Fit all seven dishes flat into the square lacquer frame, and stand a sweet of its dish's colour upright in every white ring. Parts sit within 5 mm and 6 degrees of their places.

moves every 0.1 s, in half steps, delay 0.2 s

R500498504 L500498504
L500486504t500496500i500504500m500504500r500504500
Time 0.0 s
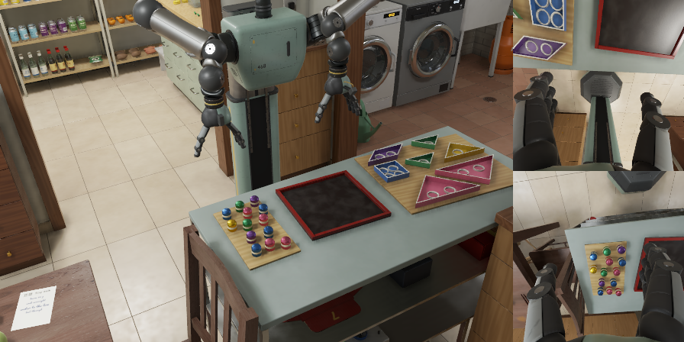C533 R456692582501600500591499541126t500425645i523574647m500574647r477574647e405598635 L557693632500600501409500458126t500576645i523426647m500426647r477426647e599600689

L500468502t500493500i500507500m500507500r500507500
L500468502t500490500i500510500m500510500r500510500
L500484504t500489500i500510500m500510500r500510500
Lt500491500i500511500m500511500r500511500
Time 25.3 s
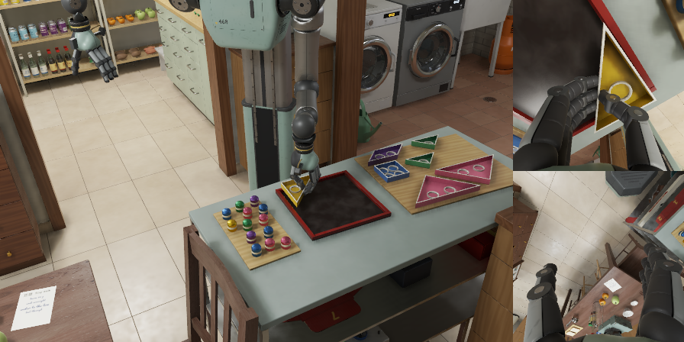C533 R351642628500600499592499460126t500425645i523574647m500574647r477574647e356548700 L525737585503600502408501540000t500507644i523493646m500493646r477493646e534687673

L500510502
L500510502
L502510502
L500510502
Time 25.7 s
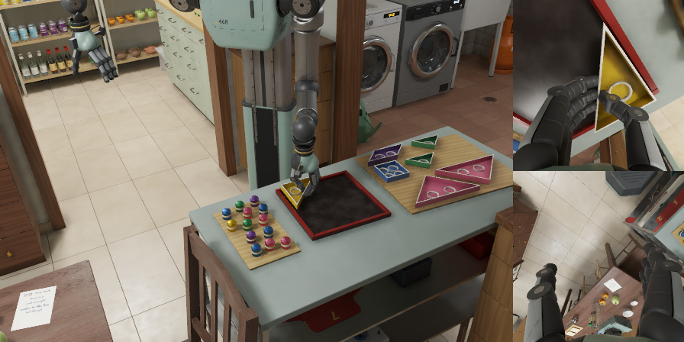C533 R351642628500600499592499460126t500425645i523574647m500574647r477574647e356548700 L525739585502600502408501540000t500507644i523493646m500493646r477493646e534687673

L498508502
L498504502
hold
hold
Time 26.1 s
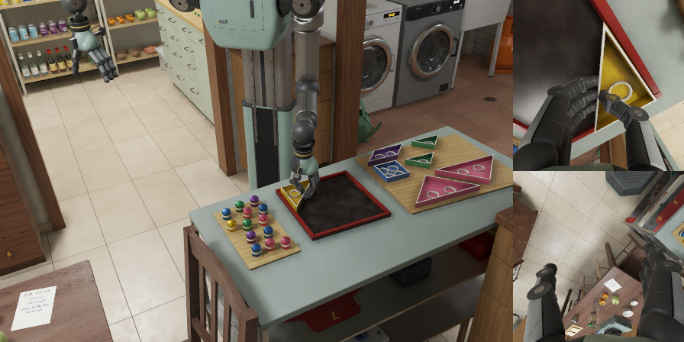C533 R351642628500600499592499460126t500425645i523574647m500574647r477574647e356548700 L525742585502600502408501540000t500507644i523493646m500493646r477493646e535687673

L502500502t500475484r500515493
L500502502t500487494i500507497m500507497r500507497
L500502504t500501500i500500501m500500501r500501500
Li500499500m500499500r500499500
hold
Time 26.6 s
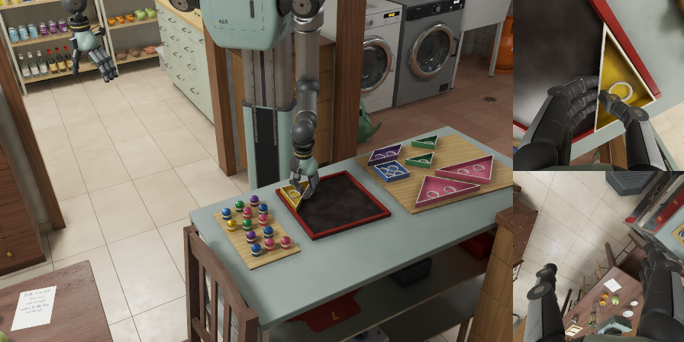C533 R351642628500600499592499460126t500425645i523574647m500574647r477574647e356548700 L525742585502600502408501540000t500508644i523493646m500493646r477493646e535687673

L500504502t500500499i500499499m500499499r500499499
Lt500501500i500499500m500499500r500499500
L502500502t500506500i500495500m500495500r500495500
L502496502t500511500i500490500m500490500r500490500
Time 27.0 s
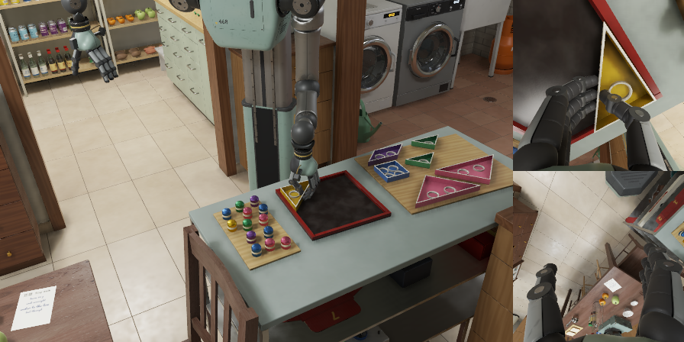C533 R351642628500600499592499460126t500425645i523574647m500574647r477574647e356548700 L524742585502600502408501540002t500510644i523491646m500491646r477491646e535687673

L502482502t500509500i500492500m500491500r500492500
L506466501500502500500t500508500m500495500
L527448505500508500500t500503500
L554440512500514500500
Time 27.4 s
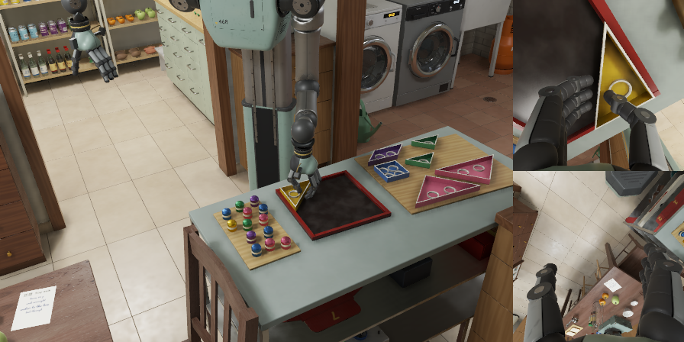C533 R351642628500600499592499460126t500425645i523574647m500574647r477574647e356548700 L525740586502600502408501540018t500518644i523483646m500482646r477483646e534687674

L585458521500522502500
L605480525502528502500
L614494526502530500500
L617498525500532500500
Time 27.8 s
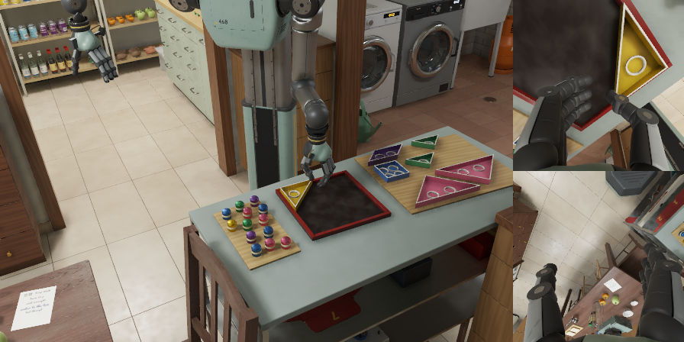C533 R351642628500600499592499460126t500425645i523574647m500574647r477574647e356548700 L538730589502600502414500551021t500520644i523482646m500482646r477482646e531686676

L616500525500532500500
L618500527502532500500e488502467
L618502527502532500500e497502458
L613500524500532500500e513504456
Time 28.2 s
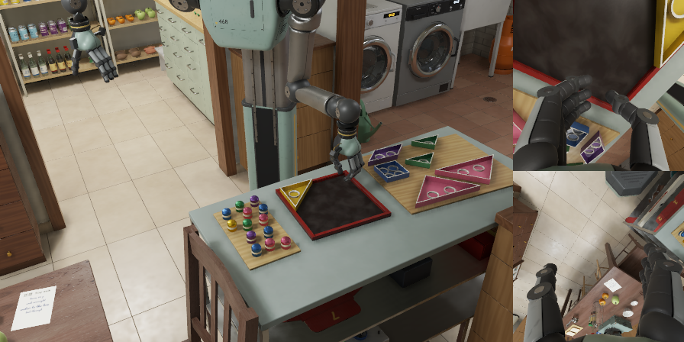C533 R351642628500600499592499460126t500425645i523574647m500574647r477574647e356548700 L564729594501600502429499570021t500520644i523482646m500482646r477482646e526686674

L617500525500532500500
L616500525500532500500
L616504525500532500500
L605510525500530500500
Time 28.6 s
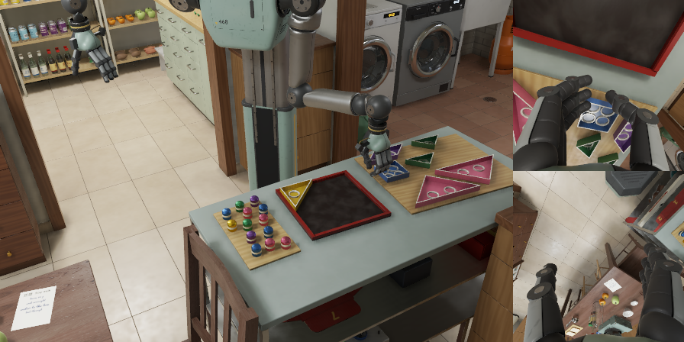C533 R351642628500600499592499460126t500425645i523574647m500574647r477574647e356548700 L589730600501600503448498585021t500520644i523482646m500482646r477482646e527687664

L576518518500522500500
L543524509500514500500
L519516506
hold
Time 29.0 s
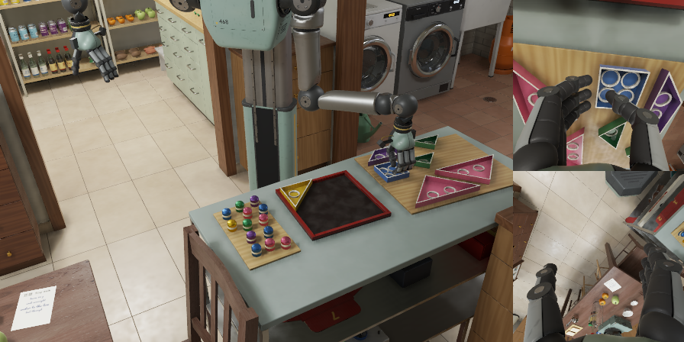C533 R351642628500600499592499460126t500425645i523574647m500574647r477574647e356548700 L608733604500600503465498594021t500520644i523482646m500482646r477482646e536687655

hold
L500500502
L500502502i500501500m500501500r500501500
L502516502t500496500i500504500m500504500r500504500
